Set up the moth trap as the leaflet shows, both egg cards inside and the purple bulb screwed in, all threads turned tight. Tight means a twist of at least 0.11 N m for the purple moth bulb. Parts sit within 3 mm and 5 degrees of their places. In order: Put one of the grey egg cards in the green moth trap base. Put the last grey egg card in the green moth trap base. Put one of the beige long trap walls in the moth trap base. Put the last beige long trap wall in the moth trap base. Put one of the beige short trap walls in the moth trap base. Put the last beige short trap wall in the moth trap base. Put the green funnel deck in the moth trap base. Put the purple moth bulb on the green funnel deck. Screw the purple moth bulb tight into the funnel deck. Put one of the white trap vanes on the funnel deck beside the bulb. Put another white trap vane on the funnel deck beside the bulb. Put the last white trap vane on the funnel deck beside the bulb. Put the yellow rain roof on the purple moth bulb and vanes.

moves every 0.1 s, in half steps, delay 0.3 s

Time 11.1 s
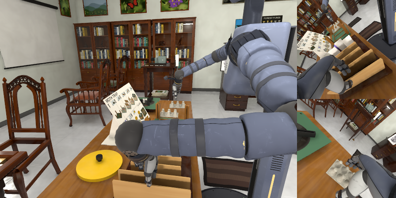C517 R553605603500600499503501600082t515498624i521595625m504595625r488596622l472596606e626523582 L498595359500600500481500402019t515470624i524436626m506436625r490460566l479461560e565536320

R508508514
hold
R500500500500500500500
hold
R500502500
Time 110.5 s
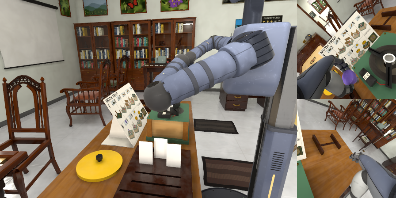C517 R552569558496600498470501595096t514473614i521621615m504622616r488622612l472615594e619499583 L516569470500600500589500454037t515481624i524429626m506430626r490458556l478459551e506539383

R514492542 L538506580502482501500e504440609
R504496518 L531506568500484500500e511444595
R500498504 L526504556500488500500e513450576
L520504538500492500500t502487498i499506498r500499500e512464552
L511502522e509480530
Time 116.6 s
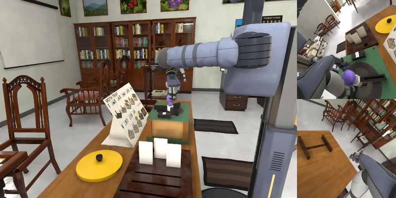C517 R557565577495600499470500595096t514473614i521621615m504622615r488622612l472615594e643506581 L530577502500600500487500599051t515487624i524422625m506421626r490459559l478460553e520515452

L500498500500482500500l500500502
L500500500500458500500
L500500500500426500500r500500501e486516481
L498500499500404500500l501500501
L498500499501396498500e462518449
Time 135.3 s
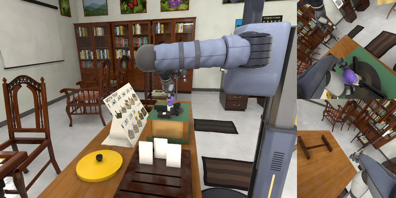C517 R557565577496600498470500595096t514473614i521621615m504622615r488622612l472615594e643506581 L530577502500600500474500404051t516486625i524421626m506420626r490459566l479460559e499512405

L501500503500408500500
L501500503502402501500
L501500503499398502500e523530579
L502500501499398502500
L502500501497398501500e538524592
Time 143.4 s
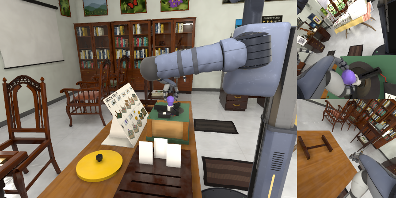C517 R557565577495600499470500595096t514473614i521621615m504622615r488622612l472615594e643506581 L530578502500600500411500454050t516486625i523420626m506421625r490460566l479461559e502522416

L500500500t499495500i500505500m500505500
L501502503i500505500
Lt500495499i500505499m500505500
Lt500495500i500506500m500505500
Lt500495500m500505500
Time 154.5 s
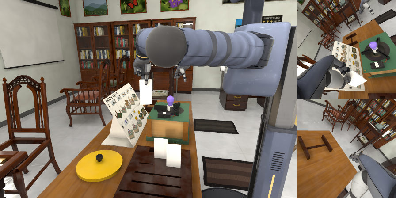C517 R557565577496600499470500595096t514473614i521621615m504622615r488622612l472615594e643506581 L495542461500600500519500402000t515459624i524445626m506445625r490458556l478459551e509501356

L568500579500474500500t502488496r500499499e480470599
L573498575500474500500
L576500574503474499500
L576498574503474499500
L577500572500474500500
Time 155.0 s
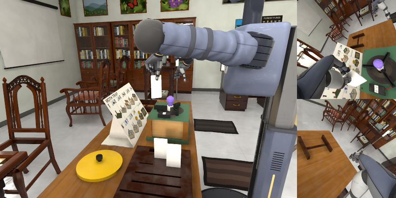C517 R557565577496600499470500595096t514473614i521621615m504622615r488622612l472615594e643506581 L510542484500600499543499410000t515459624i524445626m506445625r490457556l478459551e501495381

L576500574500474500500e523476627
L572502572500474500500e534478621
L567508565500476500500e538490610
L554528548500482500500e532510586
L534546533502490501500
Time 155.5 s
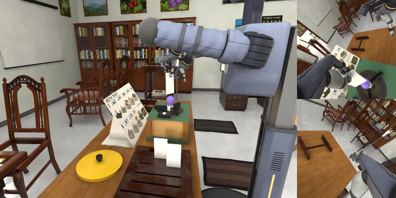C517 R557565577496600499470500595096t514473614i521621615m504622615r488622612l472615594e643506581 L531542505500600500564500423000t515459624i524445626m506445625r490457555l478459550e502490414

L516560516502494501500e505556532
L505564503e498576517
L500552500e494570503
L500532500e497544501
L501514498e498524499
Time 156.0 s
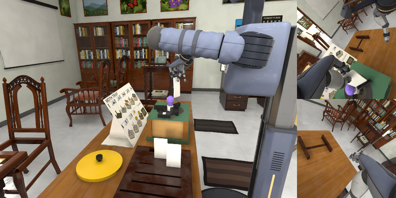C517 R557565577495600499470500595096t514473614i521621615m504622615r488622612l472615594e643506581 L541553515499600500573500431000t515459624i524445626m506445625r490457555l478459550e509495434

L501504498e500510500
Le500500500
hold
hold
L502504496505498503500
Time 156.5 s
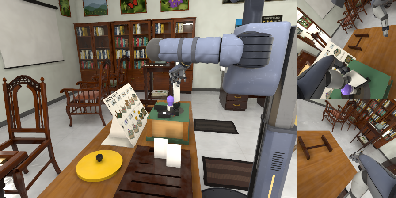C517 R557565577495600499470500595096t514473614i521621615m504622615r488622612l472615594e643506581 L541560515499600500573501431000t515459624i524445626m506445625r490457555l478459550e508506435

L503506495511498506500e498524495
L503508495511498506500
L502510496507498504500e499526497
L501506498504498502500e502520501
hold
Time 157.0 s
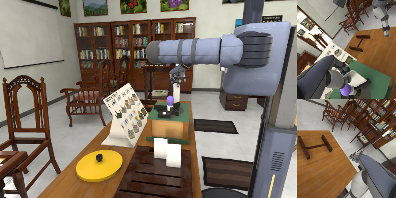C517 R557565577496600499470500595096t514473614i521621615m504622615r488622612l472615594e643506581 L542561514497600505573506432000t515459624i524445626m506445625r490457555l478459550e508508434

hold
hold
hold
L498504499
L500508500e501522498
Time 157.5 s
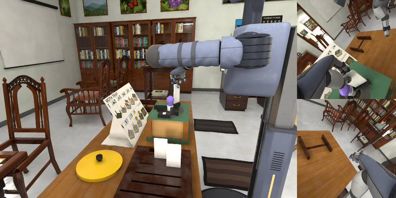C517 R557565577495600499470500595096t514473614i521621615m504622615r488622612l472615594e643506581 L542562514495600507574508433000t515459624i524445626m506445625r490457555l478459550e508512434

L500510500e500532496
L500512500e500528496
L498510499t503488496i498507497e503520499
L501510498e499510497
L501510498e501512498
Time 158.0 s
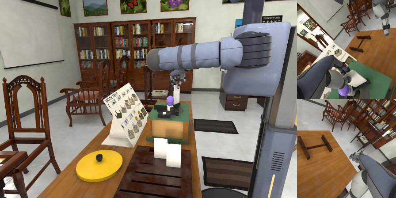C517 R557565577495600499470500595096t514473614i521621615m504622615r488622612l472615594e643506581 L542563514495600507574508433000t515459624i524445626m506445625r490457555l478459550e508515434

L501510498e502522496
L501510498e504526497
L501510498e504524497
L501508498
L503508499
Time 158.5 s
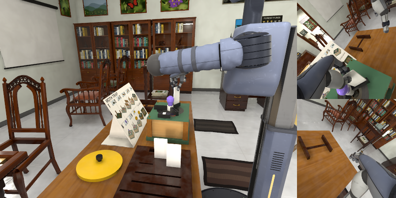C517 R557565577495600499470500595096t514473614i521621615m504622615r488622612l472615594e643506581 L542566514495600507574508433000t516460625i524445625m506445625r490457555l478459550e508520433

hold
hold
hold
L500500500t501494498i499503499m500503499
Lt499500500i500501500m500501500
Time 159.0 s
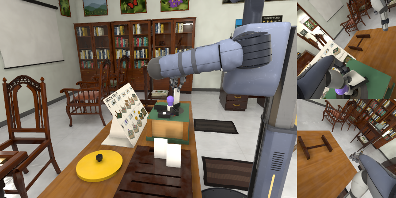C517 R557565577495600499470500595096t514473614i521621615m504622615r488622612l472615594e643506581 L542568514495600507574508433000t516460625i524446625m506445625r490457555l478459550e509524433

Lt500502500i500499500m500498500
L500496500t500502500i500497500m500497500
L498484499t501503500i500496500m500496500
L497466496t500508500i500492500m500492500r500501502l500501501
L490454485500504500500i500494500m500495500r500502506l500501503
L481452469498510499500m500497500r500501504l501502506
L462468440498520499500r500503504l500500504
L448488416498528499500r500501505l500500502e459488379
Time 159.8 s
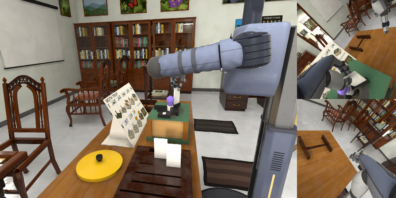C517 R557565577496600499470500595096t514473614i521621615m504622615r488622612l472615594e643506581 L542564514495600507574508433010t516465625i524440626m507440625r490457556l478459551e508522433

L440500405497530501500l500500502e465488360
L440500405496530500500r500499503e478490353
L441500408496530498500r500500502e493488348
L442500411498532499500l500500502
L446500408498532499500
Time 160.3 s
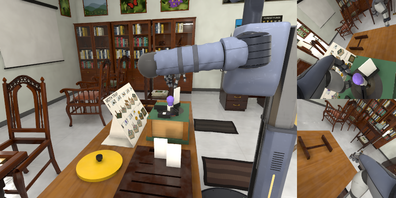C517 R557565577495600498470500595096t514473614i521621615m504622615r488622612l472615594e643506581 L531558497496600506560507420018t515470625i524437626m507437625r490460564l478460556e500517408

L452500405496530500500
L464500400496528500500l501500501
L478502399498530499500
L492510399498530499500
L501520400496526500500
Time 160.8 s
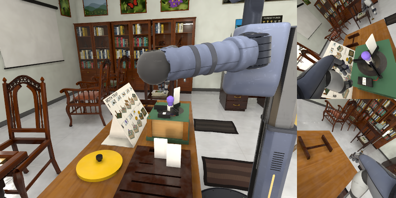C517 R557565577495600498470500595096t514473614i521621615m504622615r488622612l472615594e643506581 L516558471498600504534504406019t515470625i524437626m507437625r490460566l478460559e504515368

L508538406496524500500
L513554414497522501500
L517564420498520499500
L518570421498520499500
L520574422497520501500
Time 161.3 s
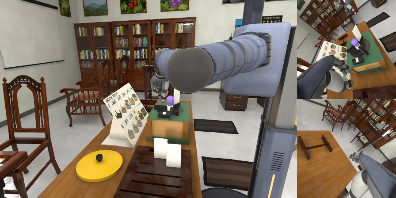C517 R557565577495600498470500595096t514473614i521621615m504622615r488622612l472615594e643506581 L515562444499600502509502400019t515470625i524437626m507437625r490460566l479460560e521513339

L519574424497518501500
L518570426498518499500
L518564430498518499500
L515548449497514501500
L508530468497508501500
